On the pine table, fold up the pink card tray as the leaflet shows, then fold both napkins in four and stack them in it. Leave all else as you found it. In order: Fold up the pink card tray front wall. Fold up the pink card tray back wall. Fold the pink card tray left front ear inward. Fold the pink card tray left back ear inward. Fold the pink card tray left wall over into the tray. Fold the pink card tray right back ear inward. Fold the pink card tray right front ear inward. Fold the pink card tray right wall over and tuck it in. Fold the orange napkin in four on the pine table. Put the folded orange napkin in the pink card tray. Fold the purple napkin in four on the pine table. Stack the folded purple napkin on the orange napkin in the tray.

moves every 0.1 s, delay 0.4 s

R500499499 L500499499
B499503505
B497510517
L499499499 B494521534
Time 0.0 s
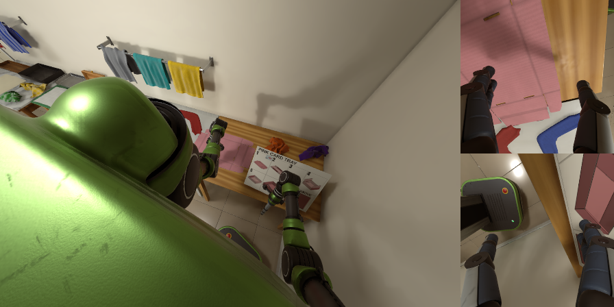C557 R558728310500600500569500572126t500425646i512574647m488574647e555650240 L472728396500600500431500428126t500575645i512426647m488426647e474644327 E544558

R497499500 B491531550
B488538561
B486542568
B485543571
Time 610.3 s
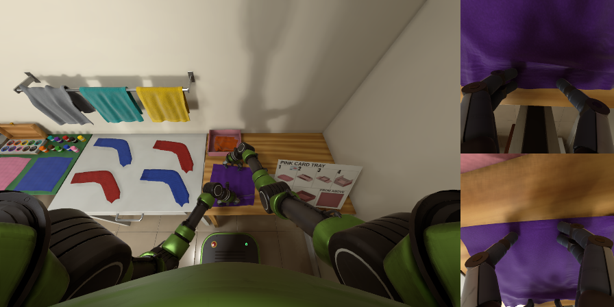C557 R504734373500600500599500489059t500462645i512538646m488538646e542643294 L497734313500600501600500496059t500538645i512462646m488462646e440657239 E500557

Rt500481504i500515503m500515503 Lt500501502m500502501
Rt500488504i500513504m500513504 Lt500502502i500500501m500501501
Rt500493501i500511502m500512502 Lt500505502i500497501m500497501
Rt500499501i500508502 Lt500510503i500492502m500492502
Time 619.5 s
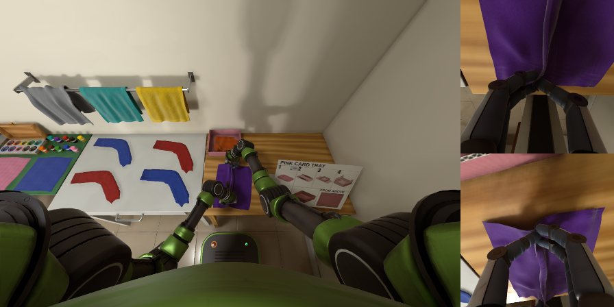C557 R504726372503600500599497489000t500495642i512506644m488506644e542645291 L496726311497600500599503490000t500505642i512494645m488494645e440657238 E500557

R499477503501505500500 L493478504502504503500
R499477503500505500500 L491478505503504503500
R499476503500505500500 L489478506503504504500
R498477504500506501500 L487478506503504504500
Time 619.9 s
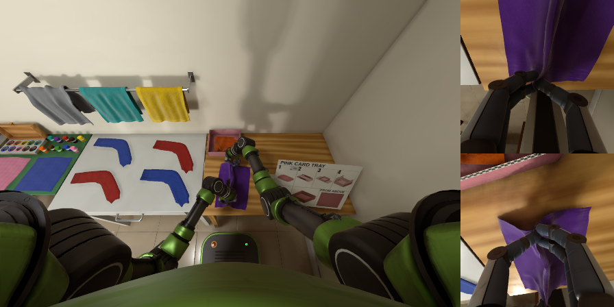C557 R504719373501600500599499485000t500495642i512506645m488506644e543646288 L495719312494600501599506485000t500505642i512494645m488494645e440657238 E500557

R498477504500506501500 L485478507503504504500
R497478505500506501500 L484479508503504504500
R497479505500506500500 L483480508503504504500
R497480505500506500500 L483482509503505504500
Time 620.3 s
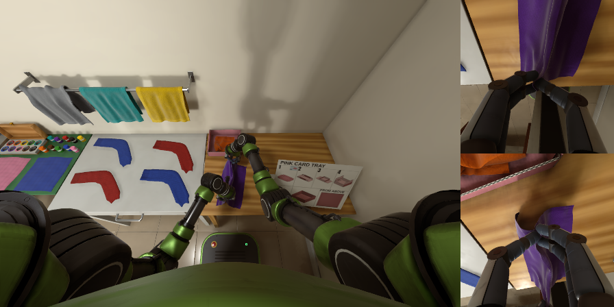C557 R504713374501600500598499480000t500495642i512506645m488506644e543647288 L492713314491600504598509481000t500505642i512494645m488494645e440657238 E500557

R497482505501506500500 L483483509503505504500
R497483505501507501500 L483485509504506504500
R497485505500507500500 L482486509504506504500
R497485505500508500500 L482487510504506503500
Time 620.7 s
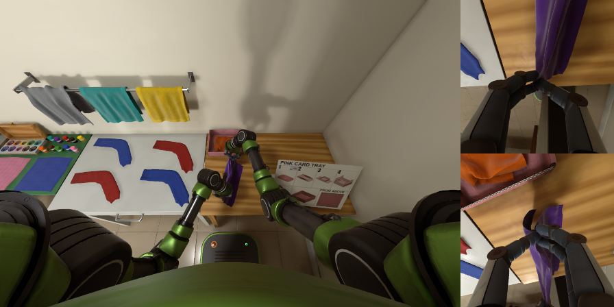C557 R503706376500600500596500473000t500495642i512506645m488506644e543646288 L487706317487599508596514477000t500505642i512494645m488494645e441657238 E500557

R496486505500508500500 L481487511504507503500
R496487505500509500500 L480488512504507503500
R496487505500509500500 L479489512504507504500
R496489505500508500500 L479490513504506504500
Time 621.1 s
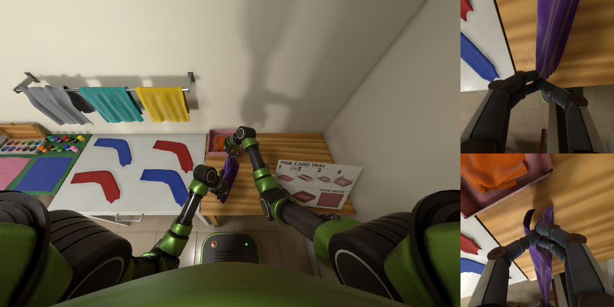C557 R502701378500600500594500466000t500495642i512506645m488506644e543646288 L481702320484598513594519472000t500506642i512494645m488494645e441657239 E500557

R496490505501508500500 L480491513504506504500
R495492505501508500500 L480492513504506503500
R495492504500508500500 L480493512504507503500
R495494504500508500500 L481495512504507503500
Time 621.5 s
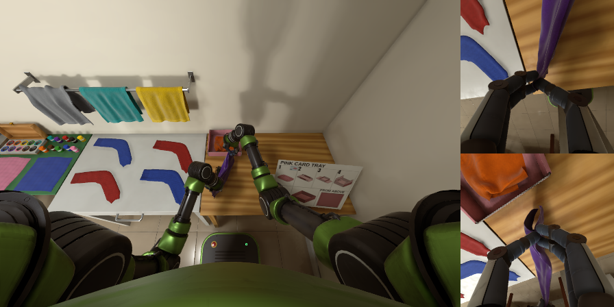C557 R500696380500600500590500457000t500495642i512506645m488506644e541645290 L474697325482597519591524465000t500506642i512494645m488494645e442657240 E500557

R495495504500507500500m500489495 L482497512504506503500
R495496504500507500500 L483498512504506503500
R496497504500507500500 L483499511503505503500
R496497504500507500500 L484499511503505503500
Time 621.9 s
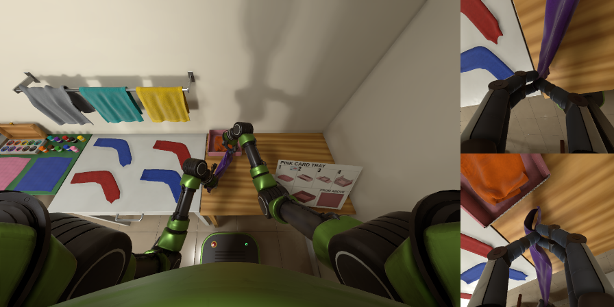C557 R499694382500600500586500449000t500495642i512506645m488506644e540645290 L468695329480595524587528460000t500506642i512494645m488494645e443657241 E500557

R496498504501506500500i500489495 L485499511503505502500
R495498503501506500500 L486499511503505502500
R495499503500505500500 L486499510502505502500
R496499502500505500500 L487499509502505502500
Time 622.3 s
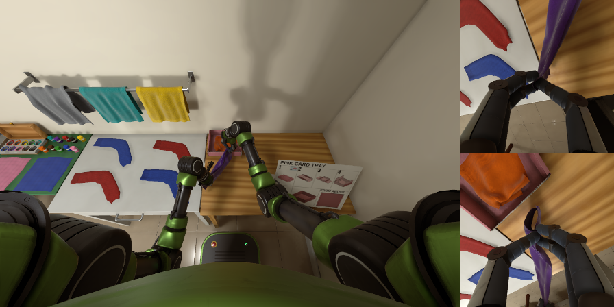C557 R497693383500600500582500442000t500495642i512506645m488506644e539644291 L462694333479593529584532456000t500506642i512494645m488494645e444657242 E500557

R496498503500505500500 L488499509502504502500
R497499502500505500500 L489499508502504501500
R497499502500504500500 L491499507502503501500
R498499501 L494499505
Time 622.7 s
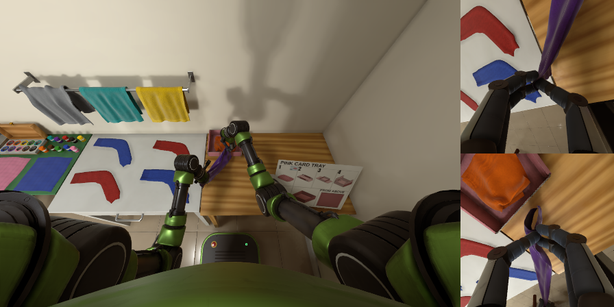C557 R496692385500600500578500437000t500495642i512506645m488506644e538643292 L458694337479592533580535452000t500506642i512494645m488494645e444657244 E500557

hold
hold
L500500499
hold
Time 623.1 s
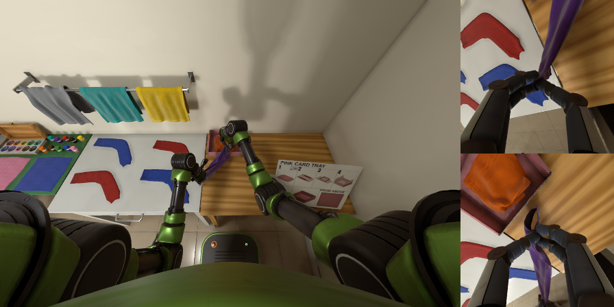C557 R495692386500600500575500434000t500495642i512506645m488506644e538643293 L454694340479591535578537450000t500506642i512494645m488494645e444657245 E500557

hold
L500499499
hold
R502500498 L501499498
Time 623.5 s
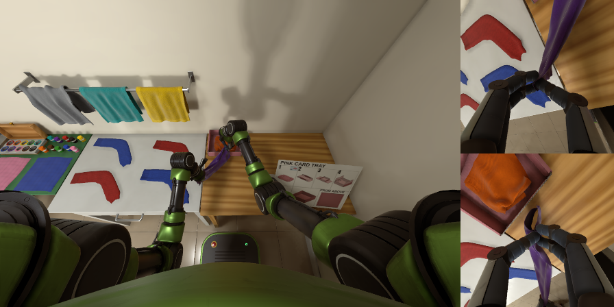C557 R494692386500600500574500433000t500495642i512506645m488506644e537643293 L453694341479591536578538450000t500506642i512494645m488494645e444657245 E500557

R504500496 L504500496500501500500
R506501494 L506501494
R507501493 L508501493
R508502492 L508501492
R509503491 L509502491499500501500
R510504490 L509503490
R510504490 L510504490499501501500
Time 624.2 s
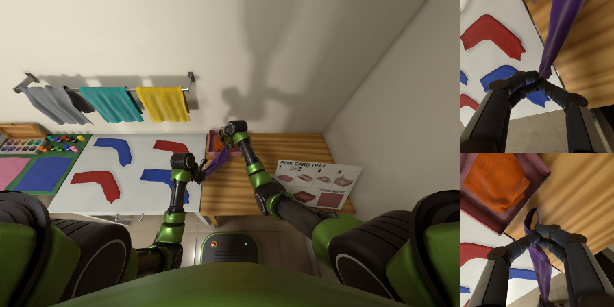C557 R495692385500600500574500433000t500495642i512506645m488506644e538644292 L454695340480591536577538449000t500506642i512494645m488494645e444657244 E500557

R510505490 L510504490
R511506490 L510504490499501500500
R511506490 L511505489499501500500
R512506489501500501500 L511507489
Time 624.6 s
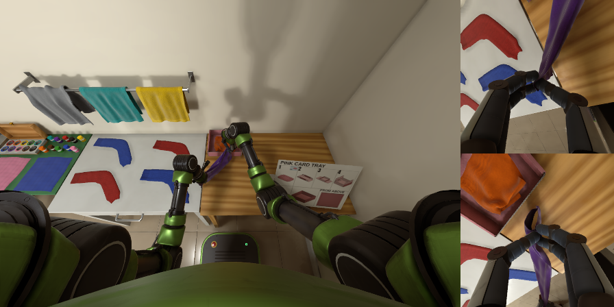C557 R498694383500600500574500433000t500495642i512506645m488506644e540646289 L457695337479591535577538449000t500506642i512494645m488494645e444657243 E500557

R512508488 L512508489499501501500
R512508488 L512509489499501501500
R512509488 L512509489498501501500
R512509489501501500500 L512510488
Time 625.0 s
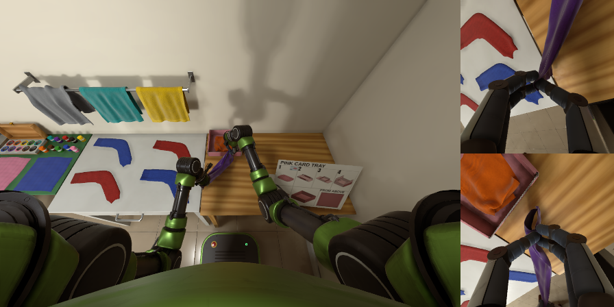C557 R501696380500600500574500433000t500495642i512506645m488506644e542648285 L460697334479591535576538447000t500506642i512494645m488494645e443657240 E500557

R512510488 L512510488499501501500
R512510488502500500500 L513510488499502501500
R513511488 L513511488
R513511488502500500500 L513511488499502501500
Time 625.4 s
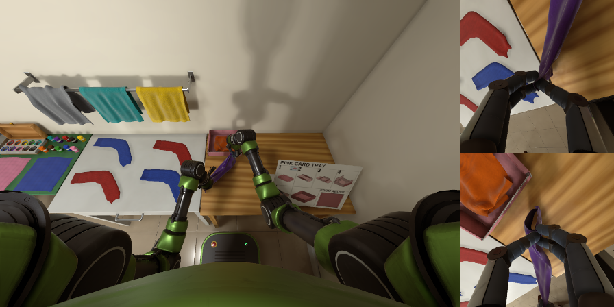C557 R505698376499600501574501433000t500495642i512506645m488506644e544650281 L464700331478592534575538446000t500506642i512494645m488494645e443657239 E500557

R513512488 L512512488
R512512487502500499500 L512512488498501501500
R512512488 L512513488
R512513488502500499500 L513513488498501501500
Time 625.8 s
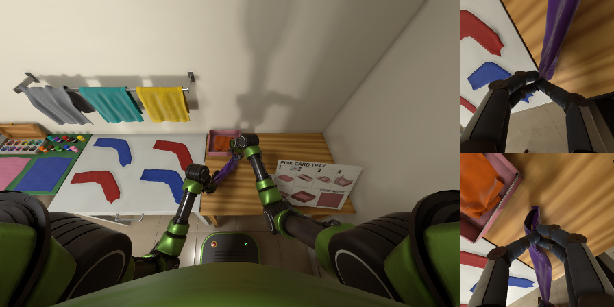C557 R508701373499600503574502433000t500495642i512506645m488506644e546651277 L467703328478592533574538445000t500506642i512494645m488494645e442657237 E500557

R512513488502500500500 L512513488
R512514488502500500500 L512513488499501501500
R512513488502500500500 L512514488499501501500
R512514488502500500500 L512514489499501502500
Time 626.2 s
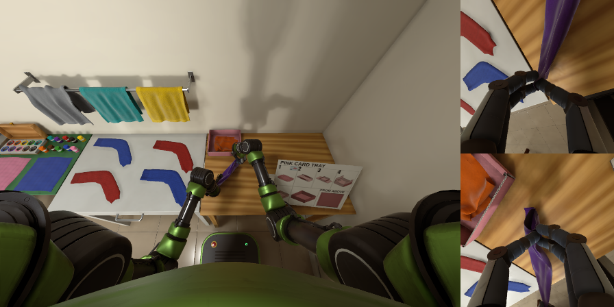C557 R512705370500600504574503433000t500495642i512506645m488506644e548653272 L471707325477592532573538443000t500506642i512494645m488494645e441657236 E500557

R512513488502500500500 L512514489
R512514488502500500500 L512514489
R511513489502500500500 L512513489499500501500
R511514488502500500500 L511513489499501502500
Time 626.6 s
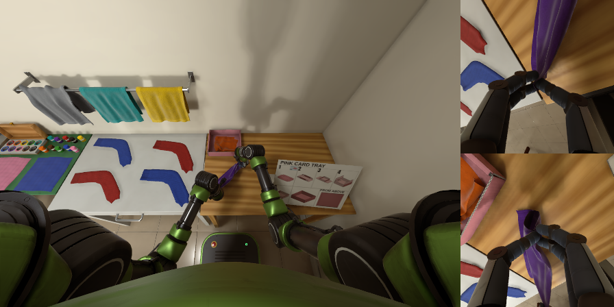C557 R516710366500600507574504433000t500495642i512506645m488506644e550655266 L475712321476592531572538442000t500506642i512494645m488494645e439656236 E500557

R511513489502500500500 L511512489
R511513489502500500500 L511512489499501502500
R511512489502501500500 L511512489
R511512489502501500500 L511511490499501501500
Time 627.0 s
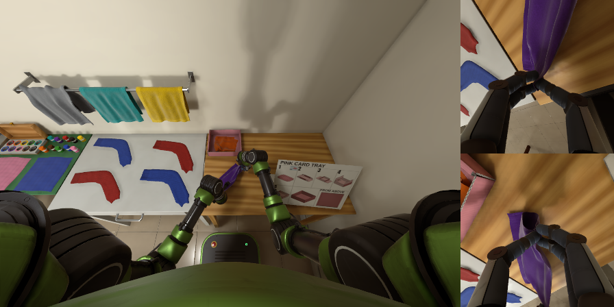C557 R520715363500600509574506433000t500495642i512506645m488506644e551656261 L479717317475592530571539441000t500506642i512494645m488494645e438656236 E500557

R510512489502500500500 L511511490499501501500
R510511490502500499500 L511510490
R510511490502500499500 L510510490500501501500
R510511490 L509510490500501501500
